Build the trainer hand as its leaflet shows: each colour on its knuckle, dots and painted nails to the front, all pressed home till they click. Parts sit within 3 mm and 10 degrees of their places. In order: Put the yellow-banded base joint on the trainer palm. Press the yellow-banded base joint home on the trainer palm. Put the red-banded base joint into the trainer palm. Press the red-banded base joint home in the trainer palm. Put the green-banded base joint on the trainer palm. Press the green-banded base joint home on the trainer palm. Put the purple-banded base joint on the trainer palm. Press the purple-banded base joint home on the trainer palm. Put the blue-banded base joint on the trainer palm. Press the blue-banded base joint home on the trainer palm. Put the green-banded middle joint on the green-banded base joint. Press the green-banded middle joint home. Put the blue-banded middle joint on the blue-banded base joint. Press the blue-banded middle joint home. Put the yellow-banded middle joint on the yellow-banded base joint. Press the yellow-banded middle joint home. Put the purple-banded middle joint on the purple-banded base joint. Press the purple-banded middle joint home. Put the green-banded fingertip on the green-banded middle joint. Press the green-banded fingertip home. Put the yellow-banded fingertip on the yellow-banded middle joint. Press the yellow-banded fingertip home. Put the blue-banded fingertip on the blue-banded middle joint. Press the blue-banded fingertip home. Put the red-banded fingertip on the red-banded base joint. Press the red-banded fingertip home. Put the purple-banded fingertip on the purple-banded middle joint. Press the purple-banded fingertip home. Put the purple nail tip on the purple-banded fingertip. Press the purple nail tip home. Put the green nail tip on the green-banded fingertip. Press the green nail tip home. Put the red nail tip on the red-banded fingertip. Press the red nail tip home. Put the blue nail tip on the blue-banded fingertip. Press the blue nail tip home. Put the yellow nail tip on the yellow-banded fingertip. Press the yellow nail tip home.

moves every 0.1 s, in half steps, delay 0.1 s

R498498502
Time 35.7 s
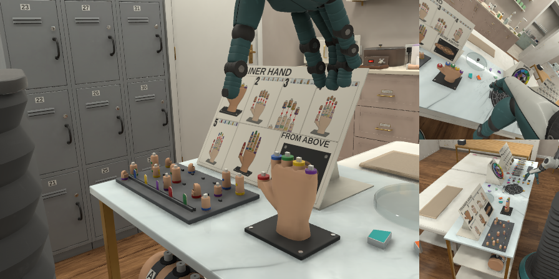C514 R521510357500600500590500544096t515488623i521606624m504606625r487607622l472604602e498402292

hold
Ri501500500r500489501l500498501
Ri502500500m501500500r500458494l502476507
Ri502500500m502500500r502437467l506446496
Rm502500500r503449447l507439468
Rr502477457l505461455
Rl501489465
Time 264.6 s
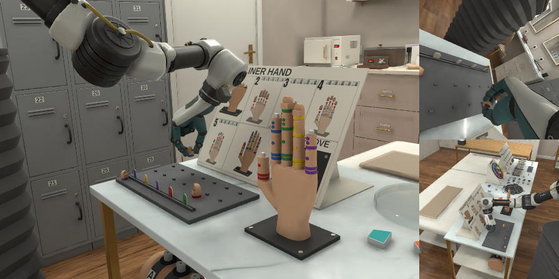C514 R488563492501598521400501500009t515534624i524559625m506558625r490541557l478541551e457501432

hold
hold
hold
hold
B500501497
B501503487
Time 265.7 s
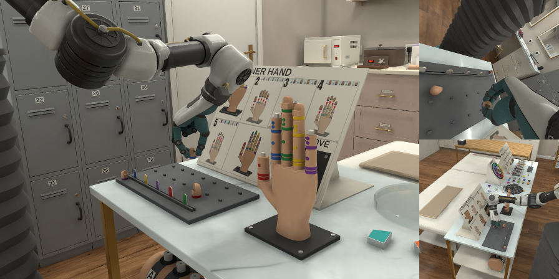C514 R491561476503598520401500514009t515534624i524559625m506558625r490543556l478542551e453500422

B506514424
B505514425
B505513428
B505513434
B504511444
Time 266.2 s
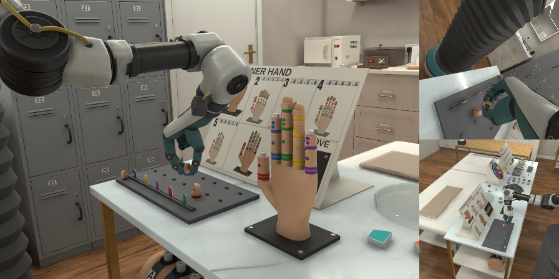C514 R488561445509598519408500540009t515534624i524559625m506558625r490543556l478542551e438500403

B503508456
B502505470
B501503485
hold
hold
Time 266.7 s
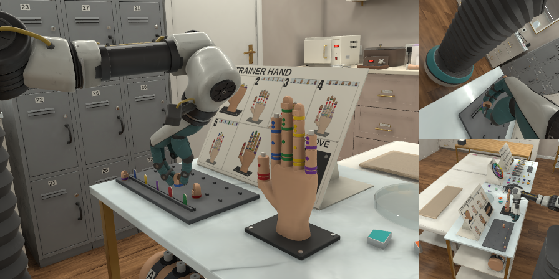C514 R485561432511598518413500550009t515534624i524559625m506558625r490543556l478542551e428500395

hold
hold
R509484502500508500500
R523470503500520500500
R541458502500538500500
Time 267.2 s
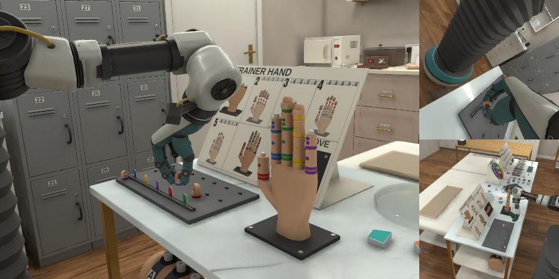C514 R486560433511598517415500553009t515534624i524559625m506558625r490543556l478542551e428500395

R550458504500550502500
R560456502500562502500
R564456505500568500500
R566452503500570500500
R568450503502572500500
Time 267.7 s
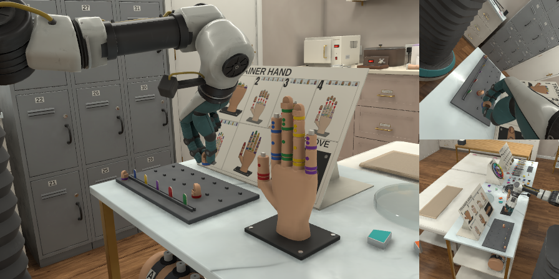C514 R501550433517598510448500586009t514534624i524559625m506558625r490543556l478542551e432494390

R565448499502572500500
R564448493502572500500
R561446488500570500500
R556444483502570500500
R550440474502570500500
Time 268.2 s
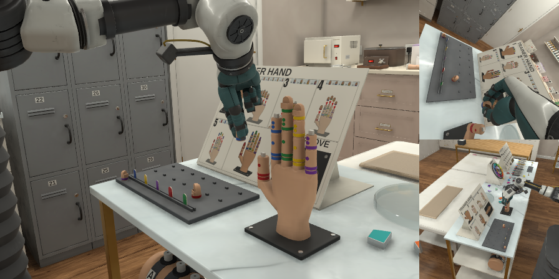C514 R517538431518598500506499600009t514534624i524559625m506558625r490543556l478542551e433489385

R542438465502572500500
R534436456500572500500
R525440454502570500500
R520448455502562500500i499492497m500495499
R515458462502550498500
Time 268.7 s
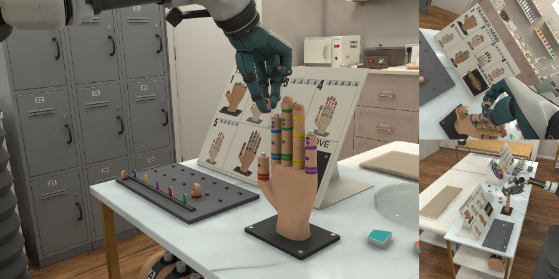C514 R526524421516598491561497580009t514534624i524559625m506558625r490543556l478542551e432482376

R512470469500532500500
R507478476500518500500
R503490485
R501498494
hold
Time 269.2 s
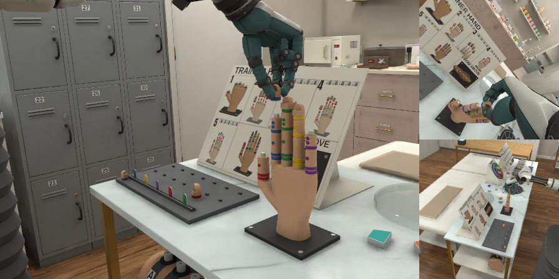C514 R529519414514598489576497565009t514534624i524558625m507558626r490543556l478542551e431476371

hold
hold
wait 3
R496502503
R497508505500500498500
R497514507502500498500
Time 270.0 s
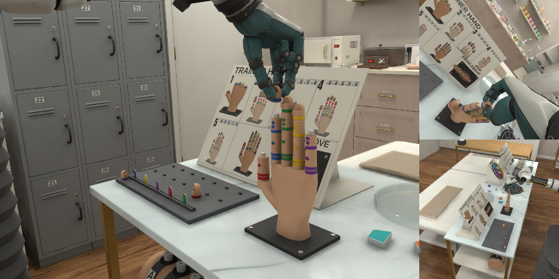C514 R529520414514598489575497566009t514534624i524558625m507558626r490543556l478542551e431477372

R497514507501498496500
R497512505
R496510503
R498508502t502512496m499494497
R498506502
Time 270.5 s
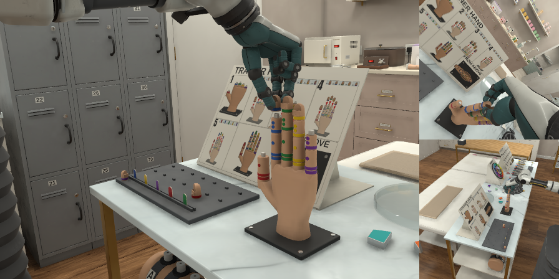C514 R529524415516598489575495566009t514534624i524558625m507558626r490543556l478542551e430480372

R498504502
R498504500
R498504500
R496504501
hold
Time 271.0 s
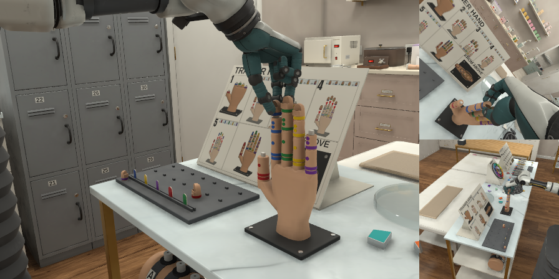C514 R529526415516598489575495566009t514534624i524558625m506558625r490543556l478542551e430481373

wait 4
R496498501
hold
hold
Rt502509497i498495498m500496498
Rt501503499i499498499m500499499
Rt500499500i500501500m500501500
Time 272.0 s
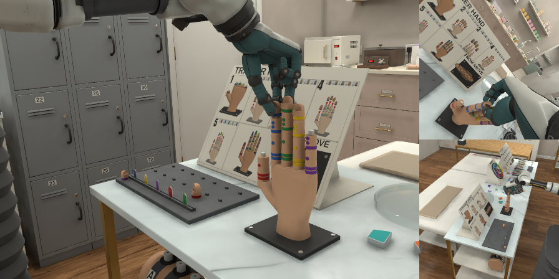C514 R529526415516598489575495566009t514534624i524558625m506558625r490543556l478542551e429481373

Rt500497500i501503500m500503500
Rt500495500i501505500m500505500
Rt501494500i500506500m500507500r500498504l500498503
Rt501497500r500499503l500499503
Ri499502500m500503500r500498507l501498506
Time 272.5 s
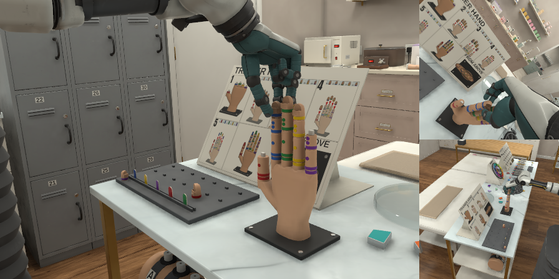C514 R529526415516598489575495566021t514528624i524565625m506565625r490542558l478541552e429481373

R498494502r500500504l501499503
R498482502m500499500r500500504
R498468502503500504500r500500502l500500502
R507458505509502513500r500500502
R516458509515502522500r500500502
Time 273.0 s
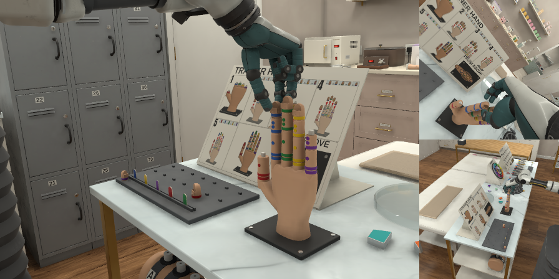C514 R529523415514599490575495566022t515528624i524566625m506566625r490541564l478540557e430480373

R521472512515500522500l500500502
R520488516512498518500r500499501
R511502514506498511500r500499501
R502504510
R496506501l501499500
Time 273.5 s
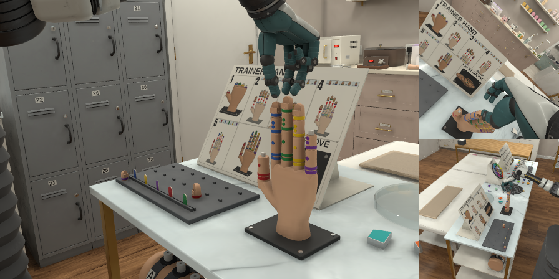C514 R533520418500600500575500566022t515528624i524566625m506566625r490540566l478540559e438481384

R496506499
R496510499
R496512501
R496516501t500500501
R498518500t500499501
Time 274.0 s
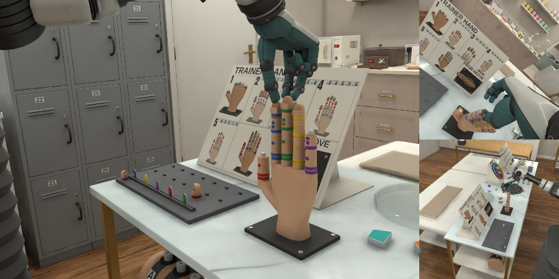C514 R533521418500600500575500566022t515529623i524566625m506566625r490540566l479539559e438482385

R498520500
hold
R500520500
Rt501497501
Rt501497502
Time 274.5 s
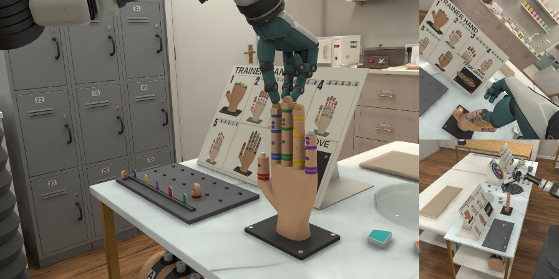C514 R532522418501600499575500566021t515530624i524566625m506566625r490540566l479539559e438483385

Rt500496502
Rt500496502
R498516502t500494501i500501500m501502500
R496510503t500493501
R496500503t500493501
R496486501t500493501i500501500
R487478509500502498500t500493501
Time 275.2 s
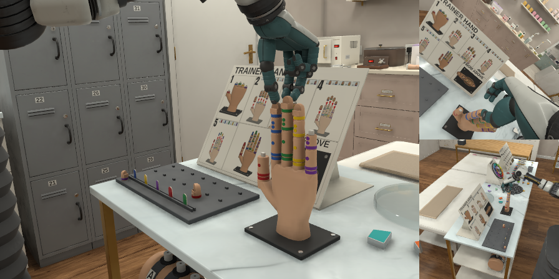C514 R533522418500600500575500566024t515528624i524567625m507567625r490540566l479539559e438482385

R468472525497502495500
R446488544492504491500t500502500
R426510560487504488500t500504499
R418542568483506487500
R423562564483506485500
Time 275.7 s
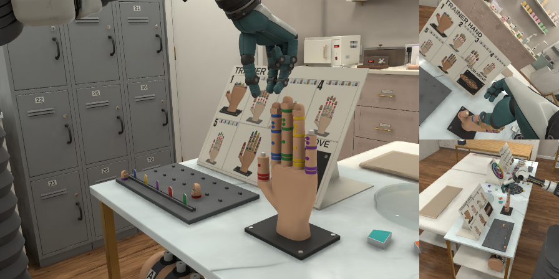C514 R524520425505600494577500564028t515524625i524567625m507567625r490540566l479539559e432483378

R429578561483506485500t500501500
R434584556481506487500
R437588553481508487500
R439590553481508486500
R441590551481506486500
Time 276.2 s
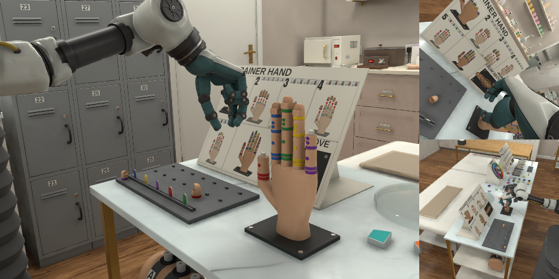C514 R508538438515597479580500560026t515526624i524567625m507567625r490540566l479539559e416507391

R441592551479506486500
R444588546479506488500
R453576540484506489500
R467556529488504492500
R477542519493502495500
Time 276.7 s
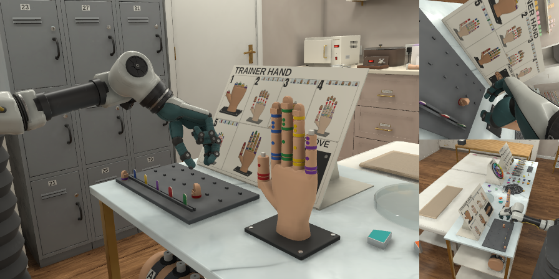C514 R495560449524590464583500555026t515526624i524567625m507567625r490540566l479539559e394522415

R487526509
R493516504
R498504502500500498500
hold
hold
